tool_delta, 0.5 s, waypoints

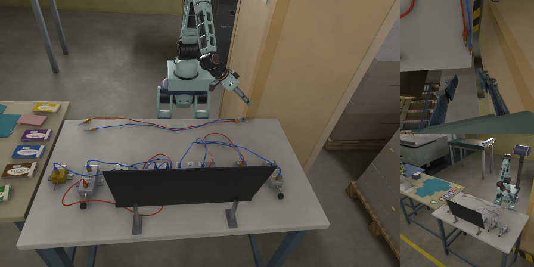R 288 735 1059, 71 70 8, -25 15 96, 58. Base. Camera 1809, 6 68 73, 100 -9 0

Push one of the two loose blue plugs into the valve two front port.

R547528549504482527500
